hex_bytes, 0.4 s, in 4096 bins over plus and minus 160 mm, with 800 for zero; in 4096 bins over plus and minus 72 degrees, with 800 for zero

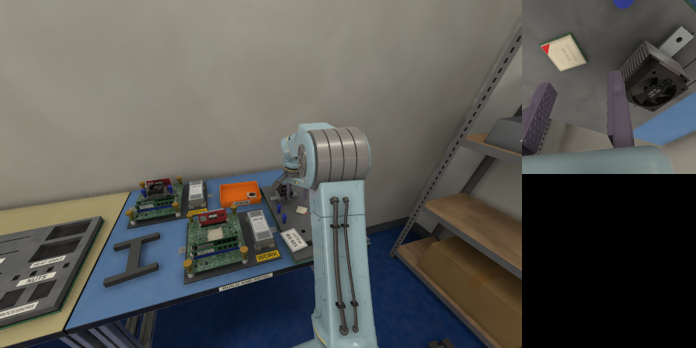R 115 454 590, 0 100 1, -88 0 48, 51. Camera 528, 0 53 85, 100 0 0

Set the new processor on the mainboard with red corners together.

8286B29CB7FE80A74E4A0
